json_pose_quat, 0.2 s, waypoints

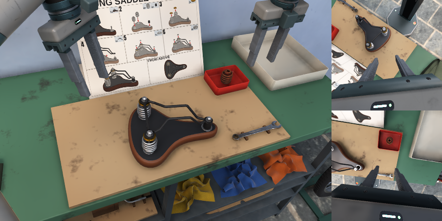R 603 -324 207, 0 0 -100, -1 -100 0, 58. L 638 139 213, -20 -18 -96, -68 74 0, 64. Base. Camera 109 207 676, 61 -31 -73, -38 -92 8
{"right": {"position": [0.603, -0.324, 0.207], "rotation": [0.000, 1.000, -0.006, -0.002], "gripper": 0.058}, "left": {"position": [0.638, 0.139, 0.213], "rotation": [0.128, 0.359, -0.923, 0.050], "gripper": 0.064}, "base": [0.000, 0.000, 0.000]}

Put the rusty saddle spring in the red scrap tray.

{"done": true}
